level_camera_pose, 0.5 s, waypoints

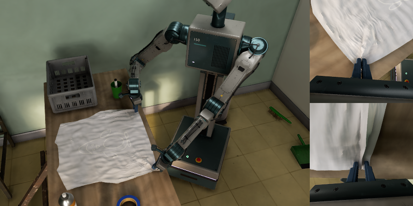R -121 1285 1333, 0 100 0, -40 0 92, 15. L 3 1282 891, -47 86 19, 37 0 93, 2. Camera 1298, 0 68 74, 100 0 0
R470821583500600500460500592015 L501820473453586519537500593002

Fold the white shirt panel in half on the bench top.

R470822582500600500460500592010 L501822473453586519537500593005
